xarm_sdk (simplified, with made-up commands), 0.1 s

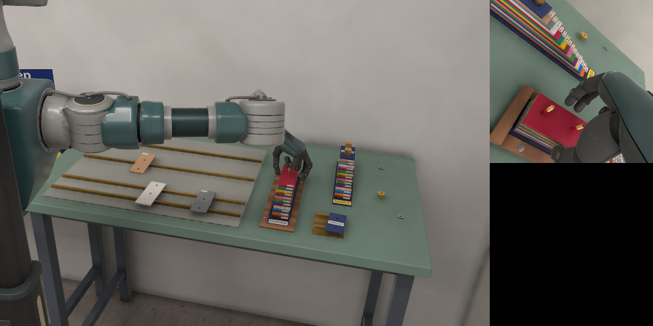R 418 -606 51, 0 -1 -100, -19 -98 1, 54, tips 15 12 125, 24 82 126, 6 81 126, -10 40 66, -21 39 59. Base. Camera -862 -474 768, 88 0 -48, 2 -100 4
arm.set_servo_cartesian([418.5, -606.1, 51.2, 179.2, 0.1, -11.1])
arm.set_gripper_position(480)
arm.move_thumb(14.5, 12.2, 124.6)
arm.move_index(24.0, 81.6, 125.8)
arm.move_middle(6.2, 81.3, 125.8)
arm.move_ring(-9.5, 40.2, 65.7)
arm.move_little(-21.5, 39.2, 59.2)
base.move(0.0, 0.0, 0.0)

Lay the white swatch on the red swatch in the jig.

arm.set_servo_cartesian([418.6, -605.7, 55.2, 179.2, 0.1, -11.1])
arm.set_gripper_position(484)
arm.move_thumb(14.6, 12.3, 124.6)
arm.move_index(24.0, 82.1, 125.8)
arm.move_middle(6.2, 81.5, 125.8)
arm.move_ring(-9.5, 40.3, 65.4)
arm.move_little(-21.3, 39.2, 59.3)
base.move(0.0, -0.2, 0.0)
